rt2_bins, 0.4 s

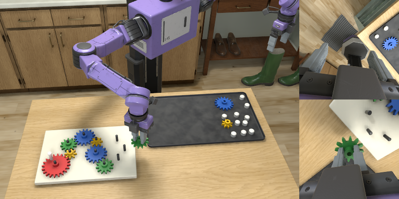R 479 -529 985, 0 1 -100, -93 -38 0, 22. L 556 211 1125, 0 0 -100, 0 -100 0, 94. Base. Camera 1094 -1007 1912, -55 48 -68, 66 75 -1

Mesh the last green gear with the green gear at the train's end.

0 111 82 112 128 128 102 254 128 128 128 128 128 128 0 128 128 128
